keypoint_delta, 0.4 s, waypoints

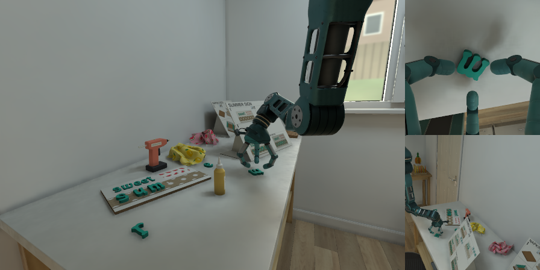R 198 256 695, 0 100 0, 97 0 25, 54, tips 0 -35 140, 31 18 141, -30 18 141. Base. Camera 287, -1 19 98, 100 3 0

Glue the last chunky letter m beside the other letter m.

R501530503495500499504500502t500500500i500500500m500499500 B500500500
